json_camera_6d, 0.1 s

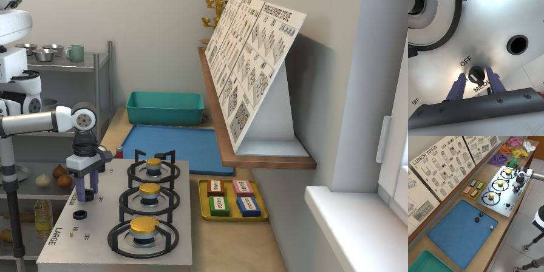R -325 159 1258, -4 94 33, -39 29 -87, 47. Base. Camera 667, 5 -94 -33
{"arm": {"position": [-0.325, 0.159, 1.258], "rotation": [0.920, 0.167, -0.355, -0.390, 0.291, -0.874], "gripper": 0.047}, "base": [0.000, 0.000, 0.000]}

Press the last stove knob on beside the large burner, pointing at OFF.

{"arm": {"position": [-0.325, 0.160, 1.258], "rotation": [0.919, 0.169, -0.355, -0.391, 0.293, -0.873], "gripper": 0.047}, "base": [0.000, 0.000, 0.000]}
